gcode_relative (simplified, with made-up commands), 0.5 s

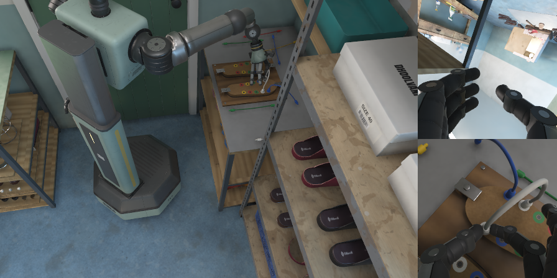R 596 -465 846, -15 -55 -82, -99 9 12, 5, tips 0 -14 143, 23 78 145, 0 9 144, -23 89 140. L -80 305 652, -99 -9 -6, 11 -95 -30, 22, tips 0 21 145, 23 -19 147, 0 -19 147, -23 -19 147. Base. Camera -577 -866 2089, 46 28 -84, 57 -82 4

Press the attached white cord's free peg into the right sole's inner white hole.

T1 G91 G1 X0.5 Y0.4 Z-11.1 A0.0 B0.0 C0.0 S0.0
